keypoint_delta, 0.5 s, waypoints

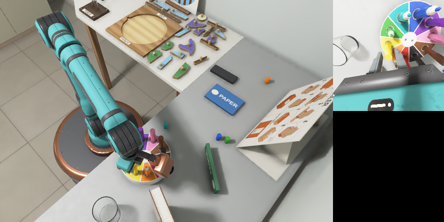R -131 898 340, 0 100 0, 39 0 92, 34. Base. Camera 1027, -1 84 54, 100 1 0

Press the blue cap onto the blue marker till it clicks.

R535445515503499499498499500 B500500500
